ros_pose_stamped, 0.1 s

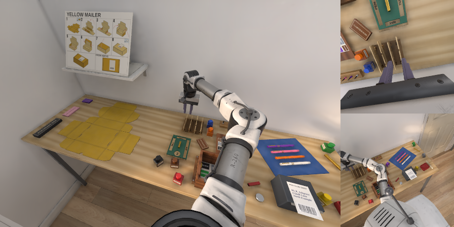R 872 104 137, 0 -1 -100, 0 100 -1, 25. Base. Camera 251 25 654, 72 22 -65, 30 -96 0
pose: {position: {x: 0.8715, y: 0.1039, z: 0.1370}, orientation: {x: 0.000, y: -1.000, z: 0.004, w: 0.002}}
gripper: {position: 0.0246}
base: {forward: 0.0000, left: 0.0000, turn_left: 0.000}

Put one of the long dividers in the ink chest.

pose: {position: {x: 0.8821, y: 0.1135, z: 0.1120}, orientation: {x: -0.001, y: -1.000, z: 0.003, w: -0.002}}
base: {forward: -0.0001, left: -0.0003, turn_left: 0.000}
